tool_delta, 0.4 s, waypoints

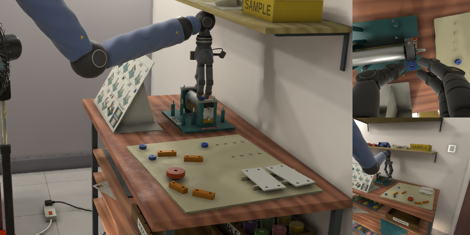R 116 555 2080, 1 100 -6, 16 -6 -99, 24, tips 0 -24 176, 15 23 178, -15 23 178. Base. Camera 1464, 1 30 95, 100 -4 0

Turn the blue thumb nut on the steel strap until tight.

R498501500500506403501t500500500i500500500m500500500 B500500500
